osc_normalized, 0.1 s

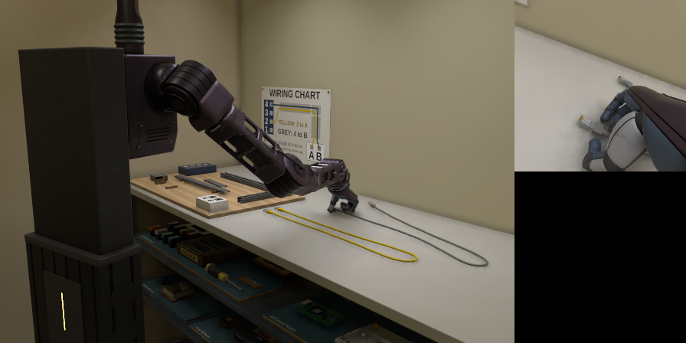R 652 -225 850, 15 37 -92, 92 -38 0, 15, tips 14 20 90, 14 59 91, 5 36 62, -8 34 56, -18 33 50. Base. Camera -735 -927 1287, 79 58 -20, 59 -81 0

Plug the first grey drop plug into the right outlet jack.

[0.001, 0.000, -0.006, 0.000, 0.000, 0.000, 0.62, 0.000, 0.000, 0.000, 0.000, 0.000, 0.000, 0.000, 0.000, 0.000, 0.000, 0.000, 0.000, 0.000, 0.000, 0.000, 0.000, 0.000, 0.000]
